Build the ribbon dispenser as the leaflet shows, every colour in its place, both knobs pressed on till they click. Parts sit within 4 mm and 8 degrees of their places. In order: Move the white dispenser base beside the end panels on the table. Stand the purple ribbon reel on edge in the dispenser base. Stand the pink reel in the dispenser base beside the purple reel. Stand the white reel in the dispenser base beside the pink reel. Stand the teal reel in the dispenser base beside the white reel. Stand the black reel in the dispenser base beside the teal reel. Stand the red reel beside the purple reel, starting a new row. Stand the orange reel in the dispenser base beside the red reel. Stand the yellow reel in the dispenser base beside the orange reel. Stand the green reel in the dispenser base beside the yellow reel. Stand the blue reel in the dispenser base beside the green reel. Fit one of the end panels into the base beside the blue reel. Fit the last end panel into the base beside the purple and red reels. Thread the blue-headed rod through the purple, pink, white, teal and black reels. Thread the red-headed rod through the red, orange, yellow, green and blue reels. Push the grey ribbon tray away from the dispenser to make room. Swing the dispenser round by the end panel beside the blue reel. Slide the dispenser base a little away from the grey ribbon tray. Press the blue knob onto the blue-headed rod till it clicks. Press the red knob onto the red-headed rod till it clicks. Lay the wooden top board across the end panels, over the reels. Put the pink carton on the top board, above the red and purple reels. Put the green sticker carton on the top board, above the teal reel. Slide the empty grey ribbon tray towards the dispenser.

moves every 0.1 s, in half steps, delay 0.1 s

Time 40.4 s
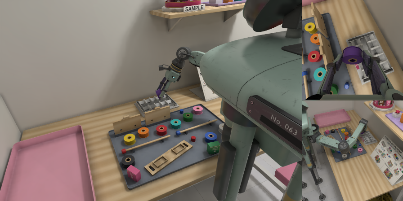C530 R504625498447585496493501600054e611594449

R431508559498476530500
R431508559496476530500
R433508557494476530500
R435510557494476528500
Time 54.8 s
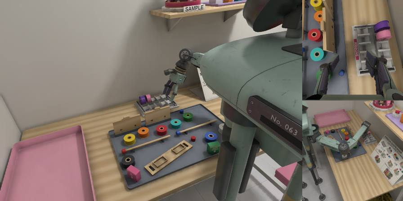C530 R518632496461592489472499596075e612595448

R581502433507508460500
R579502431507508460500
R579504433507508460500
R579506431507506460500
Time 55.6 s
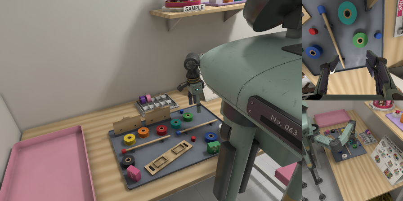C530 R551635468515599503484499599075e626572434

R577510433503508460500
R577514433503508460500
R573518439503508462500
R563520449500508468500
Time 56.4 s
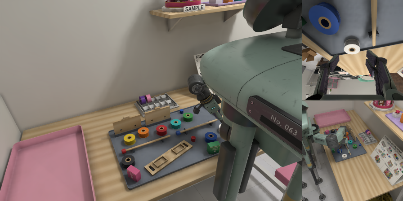C530 R577641446557582504493500600075e626561428

hold
hold
hold
R500508500
R502516500
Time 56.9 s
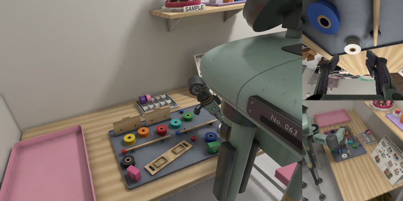C530 R578642446557582504493500600075e626561428

R506528502
R508534502
R508536500
R508532500e508524506
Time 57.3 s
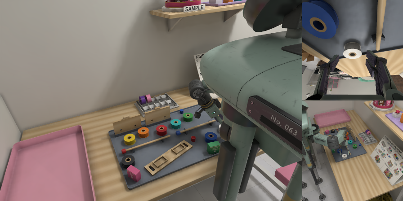C530 R579648446557582504493500600075e627564429

R506524500
R504516500
hold
hold
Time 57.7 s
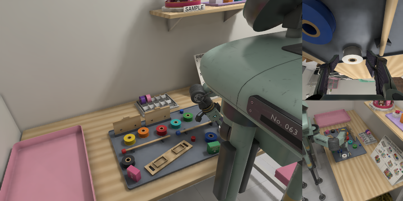C530 R580652446557582504493500600075e628568431

R500500500500500500470
hold
hold
hold
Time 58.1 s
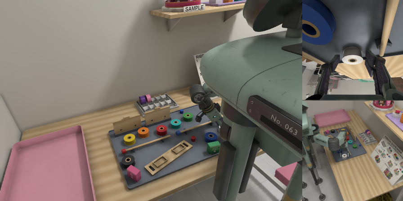C530 R580652446557582504493500600067e628568431

hold
hold
hold
hold
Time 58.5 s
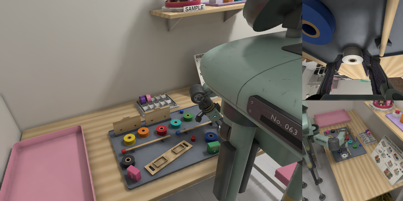C530 R580652446557582504493500600055e628568431

hold
hold
R500486500
R500472502
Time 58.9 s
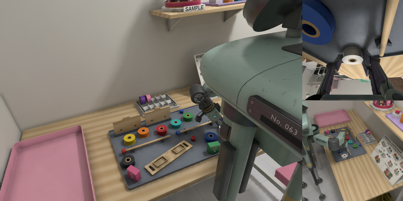C530 R580652446557582504493500600055e628568431

R496454506500500502500
R486442516498498508500
R468444532498496518500
R451456549498494526500
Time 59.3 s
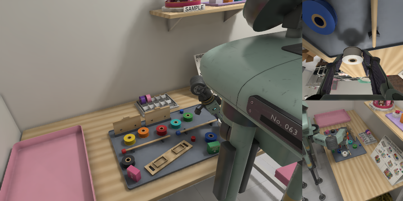C530 R578642448553585504492500600055e629563427

R437464563498494532500
R431470569495492538500
R429472571495492540500
R427472571495492540500
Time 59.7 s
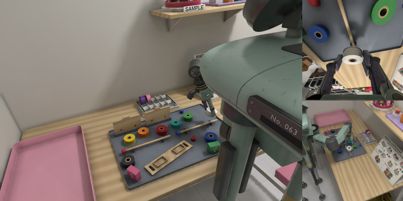C530 R564634461531595503487501599055e629565427

R427474571495492538500
R427476571495492540500
R429478569495492540500
R427480571493492540500
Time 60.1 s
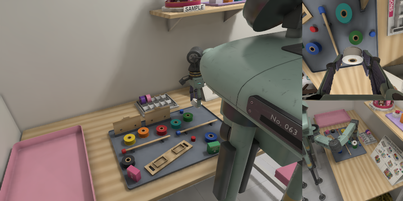C530 R549629476503600499481501598055e627573433

R425482571493492540500
R427482571493492540500
R427482571493492538500
R427484571491492538500
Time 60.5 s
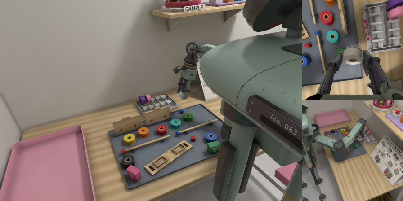C530 R534624491476597493475501597055e621582441

R427488571491492538500
R427488569489492540500
R427490569489494540500
R427490571489494538500
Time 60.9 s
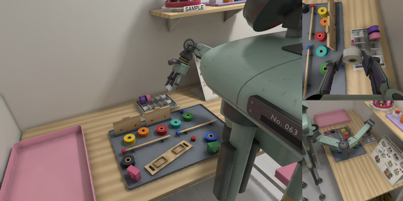C530 R519621505451585483469501595055e609592450

R427492571490494536500
R427494569487492538500
R435506561490494534500
R443522553492496528500
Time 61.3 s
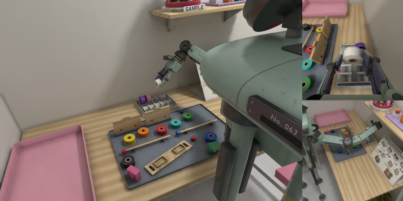C530 R504619520431567472463501593055e589598458

R460544535494498518500
R478560518496498510500
R492554508
R498534502
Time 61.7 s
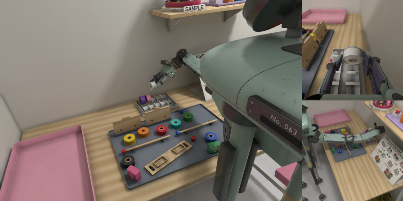C530 R497629526424557467461501592055e572602461

R500516500
hold
hold
hold
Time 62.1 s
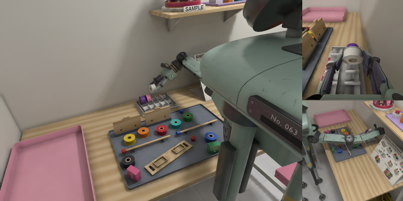C530 R496632526425557468461500592055e571604461

R500510500
R500524500
R500544500
R500556500
R500554500
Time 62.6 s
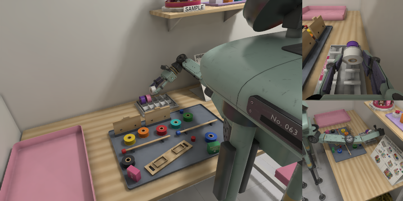C530 R496637526425557468461500592055e571606460

R500546500502500498500
R500532500
R500518500500500500510
R500508500500502500508
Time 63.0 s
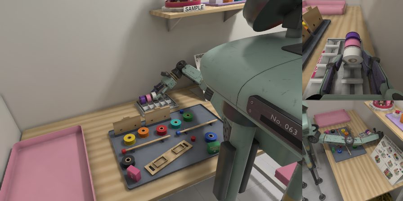C530 R496647526425558468461500592055e570610460

R500502500
R500500500500500500500
hold
R500500500
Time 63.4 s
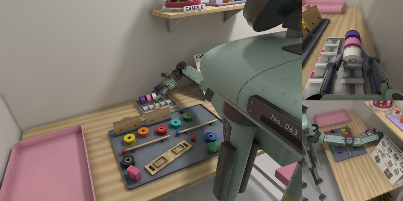C530 R496648526425558468461500592055e571611460

hold
hold
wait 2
R500486500
R500470500
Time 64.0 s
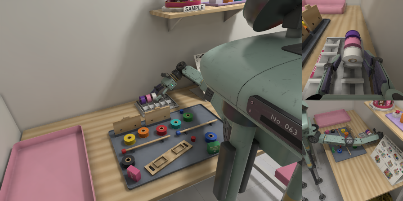C530 R496648526425558468461500592063e570611460

R502444498
R504424492500498500511
R512420474
R523432454500496498500
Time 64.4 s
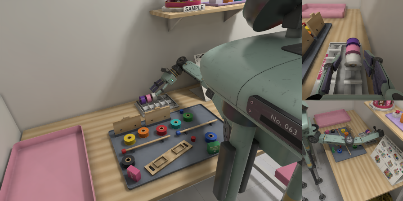C530 R497637526425558468461500592063e573607460

R537456430502494498500
R545478411502492498500
R551498401500490498500
R553504395498488496500
